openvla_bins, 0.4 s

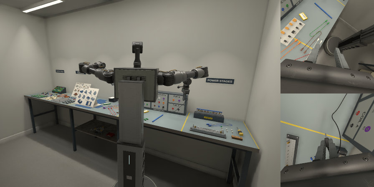R 512 60 1580, -7 94 32, -8 -33 94, 11. L -330 -111 1641, 61 79 -3, -15 8 -99, 44. Base. Camera 659, 1 -98 -21

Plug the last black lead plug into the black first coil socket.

116 128 137 134 182 150 0 128 128 128 128 128 128 101 128 128 128
